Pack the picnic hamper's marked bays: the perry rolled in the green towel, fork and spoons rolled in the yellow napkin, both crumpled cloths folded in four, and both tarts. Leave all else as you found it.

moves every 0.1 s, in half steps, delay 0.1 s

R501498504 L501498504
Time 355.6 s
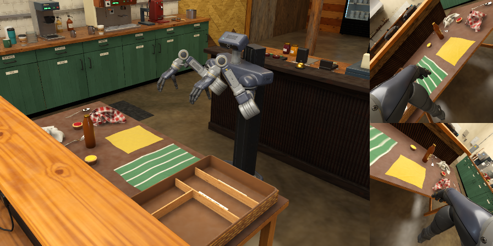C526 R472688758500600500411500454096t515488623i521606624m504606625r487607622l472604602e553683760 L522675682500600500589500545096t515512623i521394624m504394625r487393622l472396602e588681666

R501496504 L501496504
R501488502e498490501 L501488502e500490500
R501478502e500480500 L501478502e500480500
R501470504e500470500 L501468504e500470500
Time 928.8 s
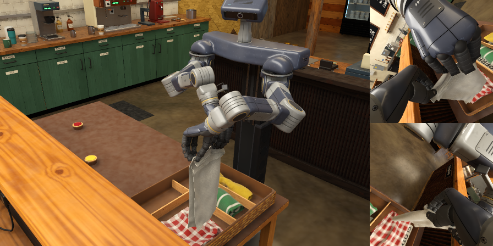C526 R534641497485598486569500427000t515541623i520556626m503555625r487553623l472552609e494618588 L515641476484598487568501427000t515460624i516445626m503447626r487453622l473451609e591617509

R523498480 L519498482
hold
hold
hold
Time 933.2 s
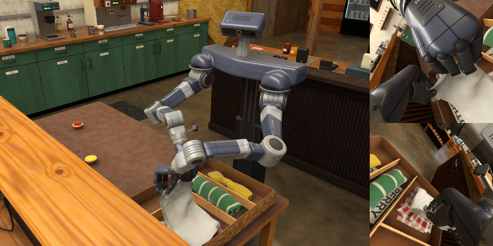C526 R506695525486598484569498428000t515541623i520556626m503555625r487552623l472552609e467668619 L486695504484598486569501428000t515460624i516445626m503447626r487453622l473451609e582656514

R465532538 L465532536
R467530537 L469528535
R480516525 L482516522
L494504508
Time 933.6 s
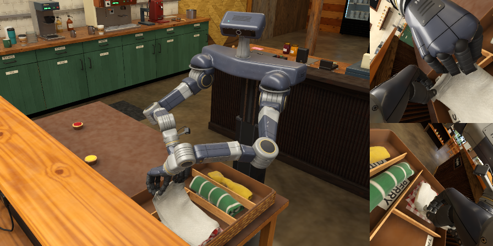C526 R498702532486598484569498427000t515541623i520556626m503555625r487553623l472552609e465673629 L479703511484598486569501428000t515460624i516445626m503447626r487453622l473451609e576660517

hold
hold
hold
hold
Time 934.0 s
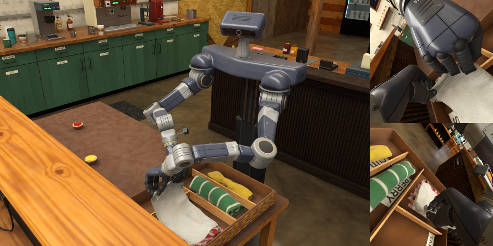C526 R498703533486598485569499428000t515541623i520556626m503555625r487553623l472552609e464673630 L478703512484598486569501428000t515460624i516445626m503447626r487453622l473451609e576660517

R514508490 L514508490
R525518478 L525518478
R530522474 L531522472e518506497
R532522474 L531522472
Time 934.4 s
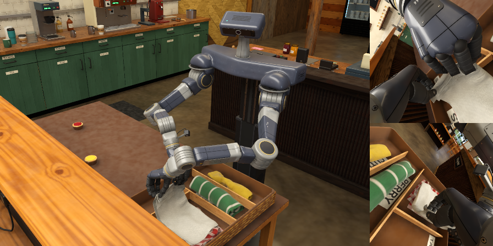C526 R500705531486598485569499428000t515541623i520556626m503555625r487553623l472552609e466674627 L480705510484598486569501428000t515460624i516445626m503447626r487453622l473451609e578662517

R537520470 L534520469
R541518464 L538518466
R543518462500500500500e523488458 L541518463
R543518462 L541518463
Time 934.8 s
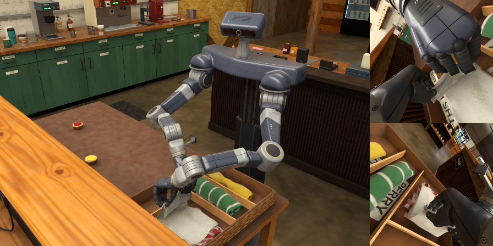C526 R507710524486598485569499428000t515541623i520556626m503555625r487553623l472552609e470674620 L488710503484598486569501428000t515460624i516445626m503447626r487453622l473451609e583664516

R543522462 L541522463
R543524462 L541524463
R543526464 L541526463
R541526464 L540528465e510502499
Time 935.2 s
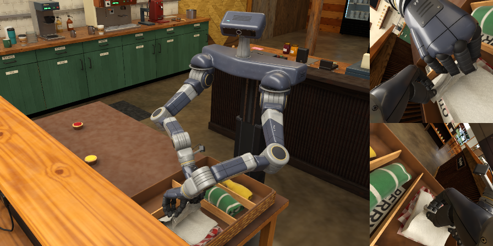C526 R517716514486598486569499428000t515541623i520556626m503555625r487553623l472552609e479672610 L498716493484598486569501428000t515460624i516445626m503447626r487453622l473451609e588666517

R536522468 L534524469e506498498
R532518474 L529518472
R530518474 L526518475
R527516477 L525516480
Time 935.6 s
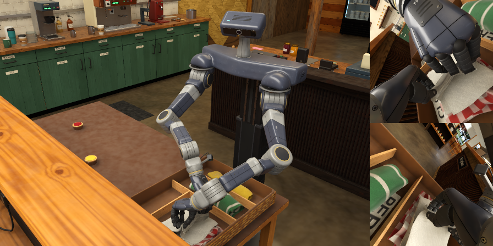C526 R525722507486598486569499428000t515541623i520556626m503555625r487553623l472552609e486671603 L505722485484598486569501428000t515460624i516445626m503447626r487453622l473451609e590667517

R517508488 L515508489
R508500498 L504502499
hold
hold
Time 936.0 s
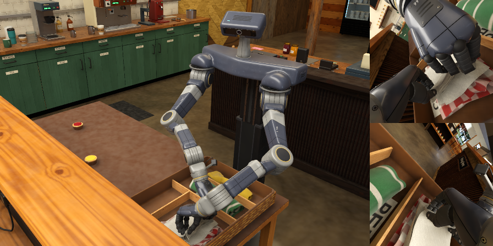C526 R528724504486598485569499428000t515541623i520556626m503555625r487553623l472552609e489671601 L508724483484598486569501428000t515460624i516445626m503447626r487453622l473451609e590667517

R501498504
L501498502
R503498503
R508502498 L505502496
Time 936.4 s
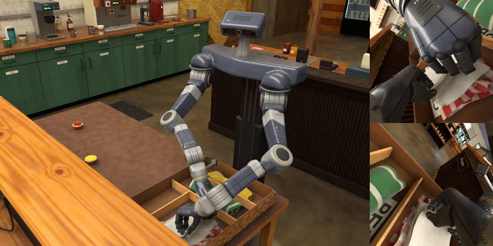C526 R528724504486598485569499428000t515541623i520556626m503555625r487553623l472552609e489671601 L508724483484598486569501428000t515460624i516445626m503447626r487453622l473451609e590667517

R510506493 L510506493500500500500
R506514498501500498500 L504514499503500497500
R494522508505500494500 L494524508505500494500
R489526514506500494500 L489526512505500494500
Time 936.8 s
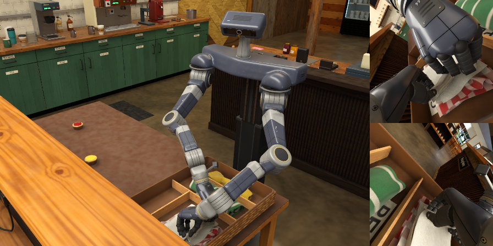C526 R529726503487598486569499428000t515541623i520556626m503555625r487552623l472552609e491671600 L509727482486598488569501428000t515460624i516445626m503447626r487453622l473451609e589667517

R489522514506500494500 L489522512506500494500
R495512510i500484493 L493512511
hold
R501500504 Lm502510495
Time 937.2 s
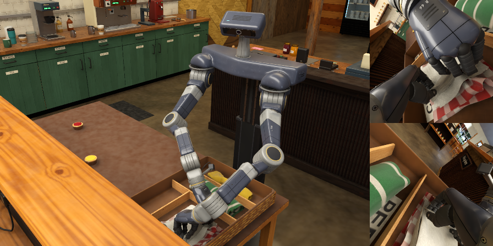C526 R527730504491599490569499428000t515541623i519556625m503555625r487552623l472552609e491673601 L507731484489599492569502428000t515460624i516445626m503447626r487453622l473451609e583667518

hold
R499498504 L501496502
R499488502 L501486502t503473487
R499476502 L501476502
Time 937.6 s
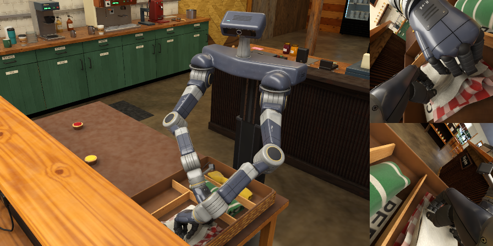C526 R527730505490599490569499428000t515541623i519556625m503555625r487552623l472552609e491673601 L507730483489599491569502428000t515460624i517445626m504447626r487453622l473451609e583667518

R495480510 L495482510
R487494519e480500510 L485494519
R484508522 L482508522
R484512517 L484514517
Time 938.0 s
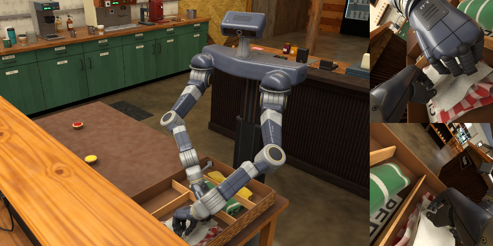C526 R525728506490599490569499428000t515541623i519556625m503555625r487552623l472552609e488673602 L505728485489599491569502428000t515460624i517445626m504447626r487453622l473451609e584667518

R491510511 L493510511
hold
R503500503
hold
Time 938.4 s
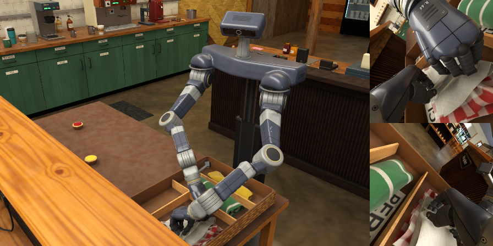C526 R523730508490599490569499428000t515541623i519556625m503555625r487552623l472552609e487674604 L503730487489599491569502428000t515460624i517445626m504447626r487453622l473451609e583668518

hold
R494506508501500498500 L496506507501500498500
R491510511503500497500 L493510511
L494508508
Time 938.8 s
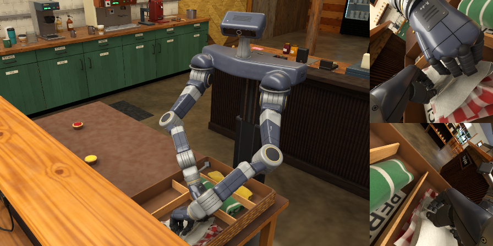C526 R523731508491599490569499428000t515541623i519556625m503555625r487552622l472552609e487674605 L503731488490599492569501428000t515460624i516445626m504447626r487453622l473451609e582668518

R499502504
hold
L501504504502500499500
L499504504
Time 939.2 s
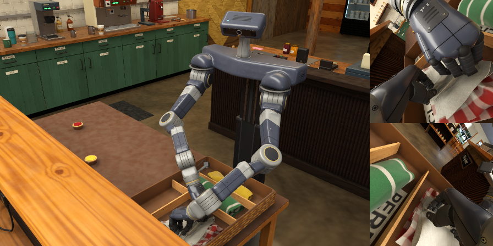C526 R522731509492599491569499428000t515541623i519556625m503555625r487552622l472552609e487675605 L503731488490599492569501428000t515460624i516445626m504447626r487453622l473451609e581668519

hold
hold
R501502502502500499500t503524489i501484494 L501504502501500498500t503473488m500509496
R502502501503500497500t502514494i501493497m501500498r500504500l499506501 L502504501t502484493i504510496m500502498r499493501l498493501
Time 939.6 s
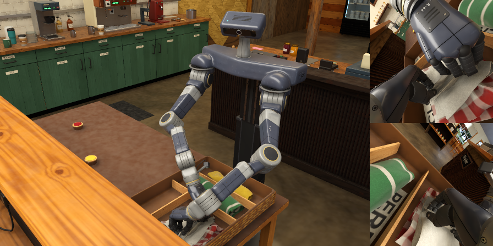C526 R522731509492599491569499428000t515541623i519556625m503555625r487552622l472552609e487675605 L503731488490599493569501428000t515460624i516445626m504447626r487453622l473451609e580668519

R504502499t500492500i501508500m500512500r500511500l498516502 L504504499502500499500t500506499i503493499m500487499r499482502l498480502
R505502496t499477501i501519500m500517500r500521500l500524500 L507506496t499521500i503476500m501478500r499476501l500477501
R507498496t499474502i501521500m500517501r501518499 L510504497502500499500t499525501i501478499m500482499r500478499l501483499
R507496496t500482501i500516499m500513500r501511499 L508498498t499521501m500487500r501488498l502489498
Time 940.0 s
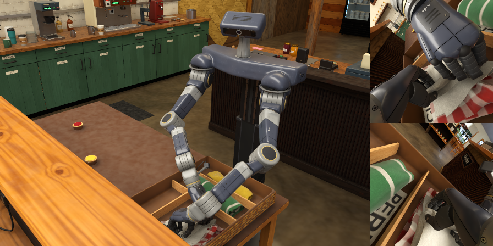C526 R524732508493599493569500428034t515523624i521572626m504571625r487571622l471574610e488674603 L504732487491599494569502428035t515477624i520426626m504428625r486429623l472428611e579667519

R507496496t500493500i500509499m500506500r500507499l501506499 L508496498t500508500i501496499r501493499l501492499
R507496496i500502500r500504500 L508496498t500501500m500497500r501497500
R507498496l501502500 L508496498499500498500t500498500i500501500
R507498496501500498500i500497501 L506498498
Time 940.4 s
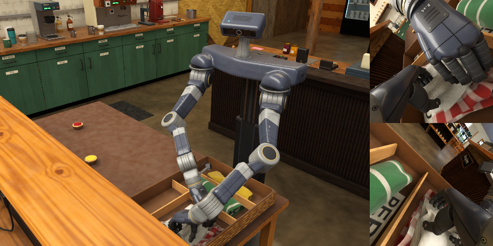C526 R525732506493599493569500428047t515516624i521580625m504577625r488578622l472580609e490673602 L505732485491599494569502428048t515485624i521422625m504422625r487423622l473420610e579667519

R505498496 L508498498m500501500
R506498498 L508498498502500499500
R508498498 L508498498
R508498498 L506498498
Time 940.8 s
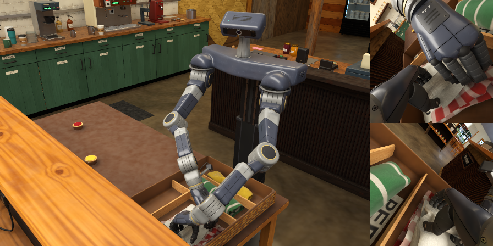C526 R527732505494600494569499428046t515516624i521577626m504577625r488578622l473580609e492672600 L507732484492600495569502428046t515484624i521423625m504423625r487423622l473420610e578665518

hold
hold
L501496504
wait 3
L502498506
R499498504 L502496508
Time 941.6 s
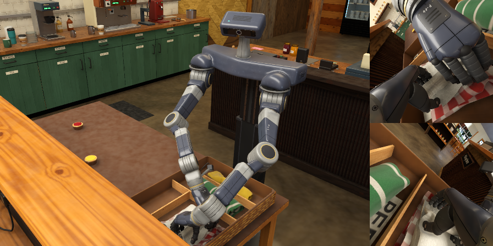C526 R527732504494600493569499428046t515516624i521577626m504577625r488578622l473580609e493672600 L507732483492600495569502428046t515484624i521423625m504423625r487422622l473420610e577665518

hold
hold
hold
R499480504506500505500 L497480509506500505500e497490497
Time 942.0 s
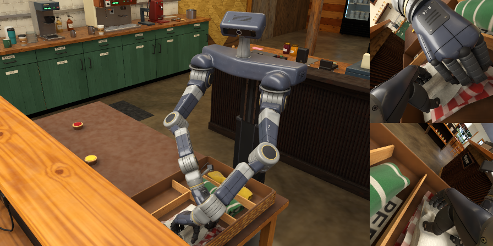C526 R527732504494600493569499428046t515516624i521577626m504577625r488578622l473580609e492672600 L507732483492600495569502428046t515484624i521423625m504423625r487423622l473420610e578665518

R498466507513502509500 L490466516511500509500e499490496
R491476511514502512500 L481476527512500513500e494500502
R482496516514500511500 L472496538512500513500
R485508513508500506500 L480510529
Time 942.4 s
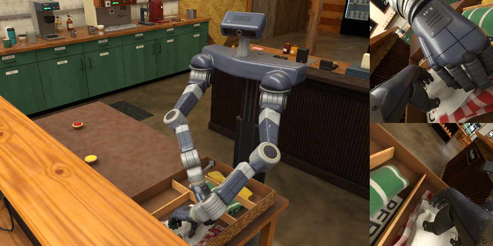C526 R525727506487599502568511428046t515516624i521577626m504577625r488578622l473580609e493668597 L504727487485599503568513428046t515484624i521423625m504423625r487422622l473420610e579665518

R494514508 L494518514502500501500
R500518506 L500518506
R501516504 L501516504
R504508499 L508510498
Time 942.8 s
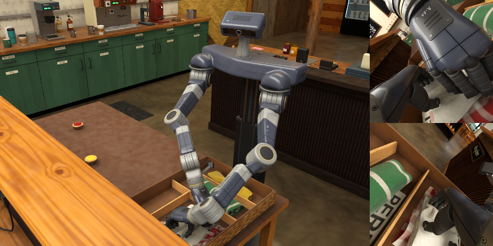C526 R524731507486599505568513428046t515516624i521577626m504577625r488578622l473580609e493668597 L501731490483598505568516428046t515484624i521423625m504423625r487422622l473420610e577667520

R507502496 L513502494
R511500495 L514500492
R511500495 L515500489
R511498495 L516498491t501503500
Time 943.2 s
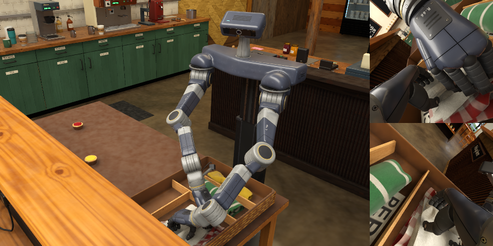C526 R525732506486599505568513428046t515516624i521576626m504577625r488578622l473580609e496667595 L504732488483598505568516428044t515482624i521423625m504423625r487422622l473420610e575666520

R508498493i500502500 L515498493
R509498495 L514498492t501504501
R508498498 L513498494
R504498499500500500500 L510498499
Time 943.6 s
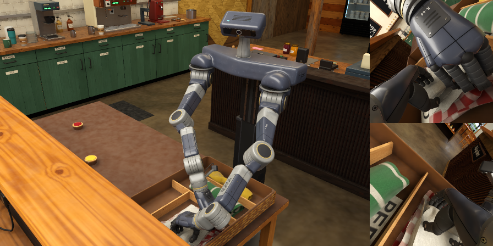C526 R527732504486599505568513428046t515516624i521577625m504577625r488578622l473580609e499666593 L506732485483598505568516428045t515483624i521423625m504423625r487422622l473420610e574665519

L505498503
Lt500504500
hold
hold
R501484502 L502484506
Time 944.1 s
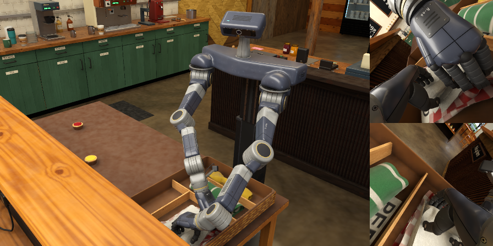C526 R528732503486599505568513428046t515516624i521577625m504577625r488578622l473580609e500666593 L507732484483598505568516428045t515483625i521423625m504423625r487422622l473420610e573664519

R501464502 L503464503
R501438504i500499500 L504438505t500501500
R497422509i500499500e469474501 L502420508t500498500
R482434531494504495500e437496525 L516424504499490502500e564492485
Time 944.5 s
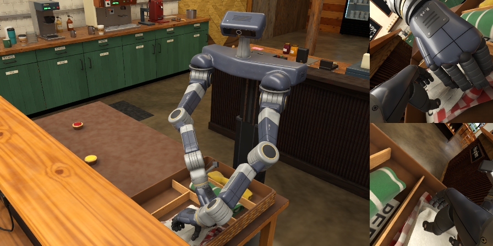C526 R528724503486599505568513428046t515516624i521578626m504577625r488578622l473580609e498664593 L507725484483598505568515428048t515486625i521423625m504423625r487422622l473420610e579664517

R468452552488508489500e415524557 L533436498499480504500
R459462565486510488500 L542440500500474506500
R458460567486510488500 L544436499500474508500
R460460567486510488500 L545436497500474508500
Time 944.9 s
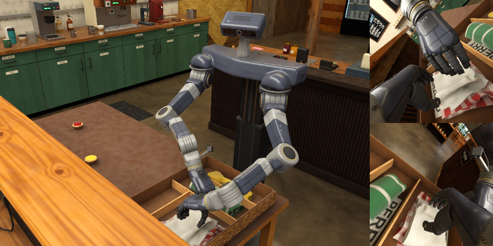C526 R522712512491600497565504424046t515516624i521577626m504577625r488578622l473580609e481667604 L513710483480598502576517438046t515484625i521423625m504423625r487422622l473420610e597665515

R461460566486512488500 L543438495500474506500
R460460567485512486500e462532582 L529458500499482504500
R459460565486510488500 L511484501501494502500
R473474544489506493500
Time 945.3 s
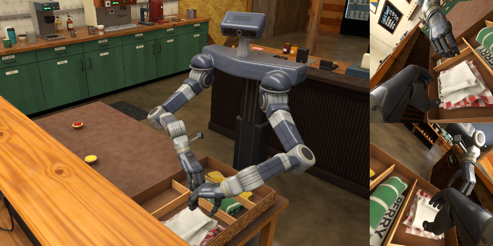C526 R513703526501599486557488419046t515516624i521577626m504577625r488578622l473580609e470675623 L522698482475597497585521452046t515484625i521423625m504423625r487422622l473420610e611667518

R490492516
hold
hold
L501498504
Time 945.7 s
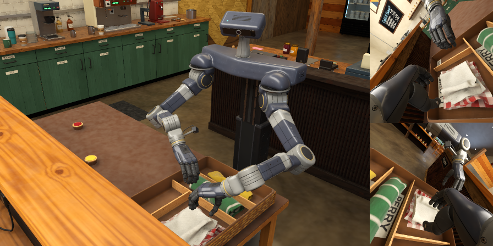C526 R509700531504598481554482418046t515516624i521577626m504577625r488578622l473580609e468678630 L522698482475597498585521452046t515484625i521423625m504423625r487422622l473420610e611667518

hold
R499498504 B500499500
B500495500
B499489500
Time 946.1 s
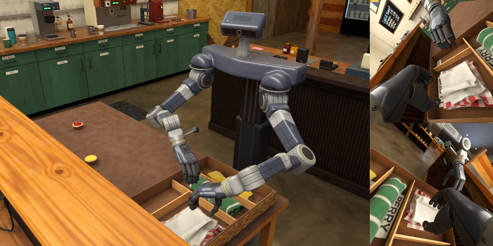C526 R510700531503598481555483418046t515516624i521577626m504577625r488578622l473580609e468678630 L522698482475597498585521452046t515484625i521423625m504423625r487422622l473420610e611667518

B499483500
R498498507499500498500 B499477500
R498498507 B499470500
B498465500
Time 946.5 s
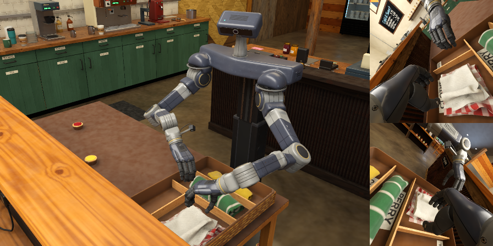C526 R505700536504598482555483418046t515516624i521577626m504577625r488578622l473580609e463678635 L517698487475597498585521452046t515484625i521423625m504423625r487422622l473420610e606667523

B498460500
B498455500
B497450500
B497446500
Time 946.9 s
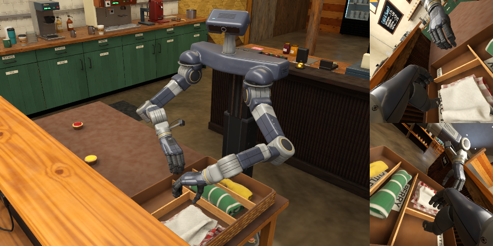C526 R493700549504598482554482418046t515516624i521577626m504577625r488578622l473580609e451678648 L505698500475597498585521452046t515484625i521423625m504423625r487422622l473420610e594667536

B497442500
B497439500
B497436499
B497434499
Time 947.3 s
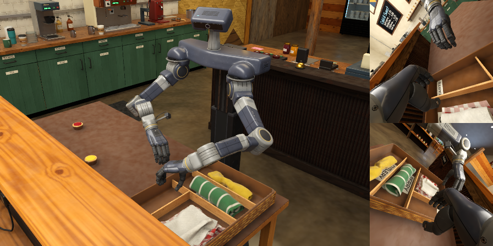C526 R475700568504598481554482418046t515516624i521577626m504577625r488578622l473580609e433678667 L488698519475597498585521452046t515484625i521423625m504423625r487422622l473420610e577667555

B496432500
B496430500
B496429500
B497429500
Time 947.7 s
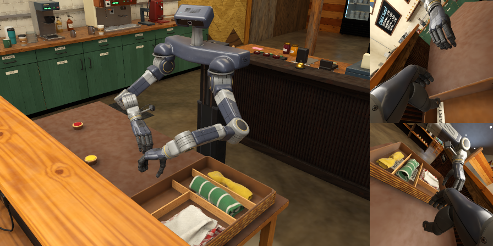C526 R454700590504598482554482418046t515516624i521577626m504577625r488578622l473580609e413678690 L467698542475597498585521452046t515484625i521423625m504423625r487422622l473420610e556667577

B497429500
B497430500
B496431500
B496433500
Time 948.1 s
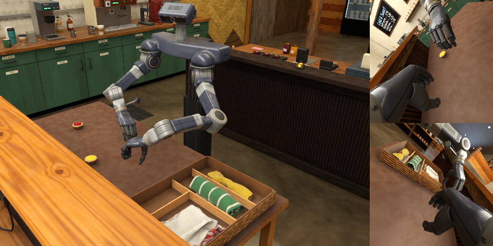C526 R432700614504598481554482418046t515516624i521577626m504577625r488578622l473580609e391678713 L445698565475597498585521452046t515484625i521423625m504423625r487422622l473420610e534667601

B497436500
B497439500
B497442500
B497446500
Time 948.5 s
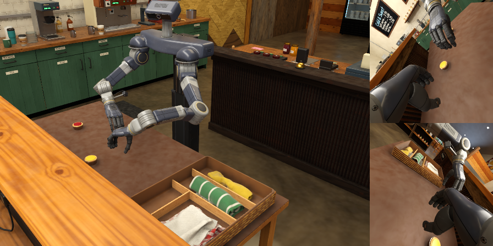C526 R413700635504598481554482418046t515516624i521577626m504577625r488578622l473580609e371678735 L425697587475597498585521452046t515484625i521423625m504423625r487422622l473420610e515667622

B498451500
B498455500
B498460500
B498465500
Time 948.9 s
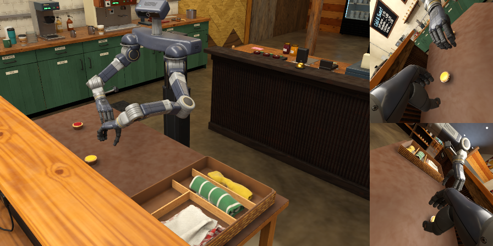C526 R396700654504598481554482418046t515516624i521577626m504577625r488578622l473580609e353678754 L408697605475597498585521452046t515484625i521423625m504423625r487422622l473420610e496667642

B498471500
B499477500
B499483500
B500489500
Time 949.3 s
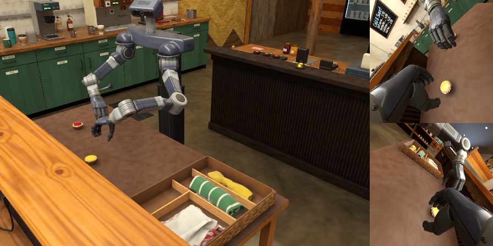C526 R387700663504598481554482418046t515516624i521577626m504577625r488578622l473580609e346678762 L400697614475597498585521452046t515484625i521423625m504423625r487422622l473420610e489667650

hold
hold
hold
hold
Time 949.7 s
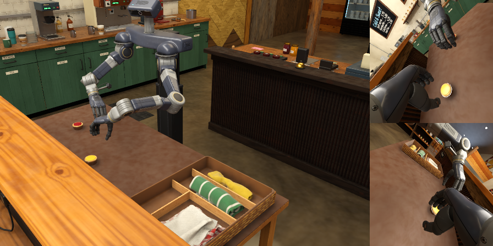C526 R386700664504598481554482418046t515516624i521577626m504577625r488578622l473580609e345678763 L398698615475597498585521452046t515484625i521423625m504423625r487422622l473420610e488667651

hold
hold
hold
hold
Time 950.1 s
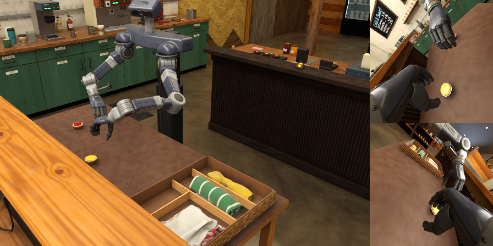C526 R386700664504598481554482418046t515516624i521577626m504577625r488578622l473580609e345678763 L399698615475597498585521452046t515484625i521423625m504423625r487422622l473420610e488667651

hold
Li500499501
Lt500505501i500493502m500496501r500503499l500501500
Lt499514501i501485502m501488502r501521490l502512498
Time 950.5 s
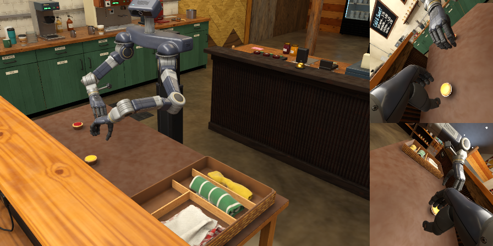C526 R386700664504598481554482418046t515516624i521577626m504577625r488578622l473580609e345678763 L399698615475597498585521452046t515484625i521422625m504423625r487422622l473420610e488667651

Lt500522499i502477499m502478501r502535470l504530487
Lt500522497i502480497m502476499r502531453l506538466
Lr502515461l504526456
Li501495499l502509469
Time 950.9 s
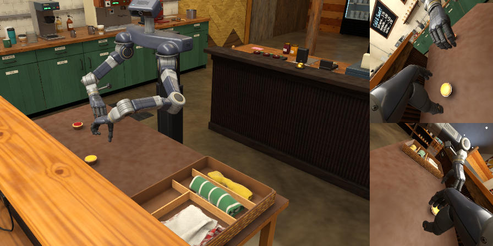C526 R386700664504598481554482418046t515516624i521577626m504577625r488578622l473580609e345678763 L399698615475597498585521452096t515508624i523397625m506398626r490460581l478458585e488667651

hold
Lt500501500r500500498
Lr500500498l500500498
Ri500501500 Lr500500498
Rt500495501i501507501m500503501r500496499 Lr500500498l500500498
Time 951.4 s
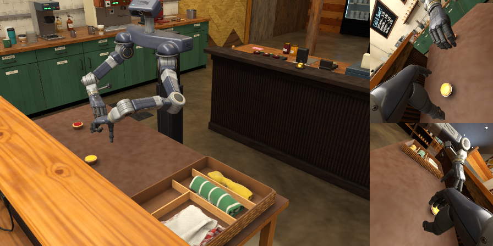C526 R386700664504598481554482418046t515516624i521577626m504577625r488578622l473580609e345678763 L399698615475597498585521452096t515513623i524394624m506394625r490461568l479462562e488667651

Rt500486501i501514501m501512501r500479490l502488498 Ll500500498
Rt500478500i502522500m502521501r502465470l505469487 Lr500499499
Rt500478498i502521498m502524499r503469455l506461466
Rr502485461l503476458 Lr500499499
